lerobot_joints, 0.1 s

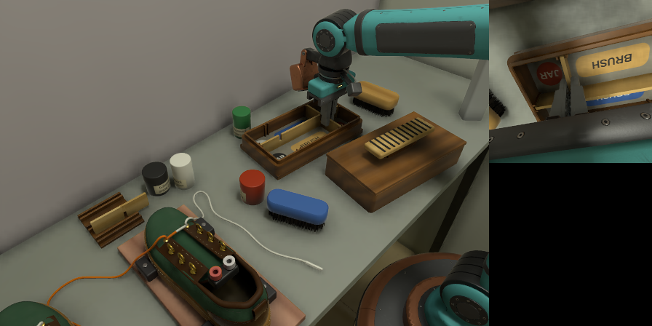R joints 4 -12 118 0 74 9, 522 -30 45, 0 0 -100, 21 98 0, 4. Camera 128 693 629, 51 -54 -67, -75 -66 -4
{"j1.pos": 3.6, "j2.pos": -11.9, "j3.pos": 118.1, "j4.pos": -0.2, "j5.pos": 73.7, "j6.pos": 8.9, "grip.pos": 3}

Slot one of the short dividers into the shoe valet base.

{"j1.pos": 3.5, "j2.pos": -11.6, "j3.pos": 118.1, "j4.pos": -0.3, "j5.pos": 74.2, "j6.pos": 8.9, "grip.pos": 13}
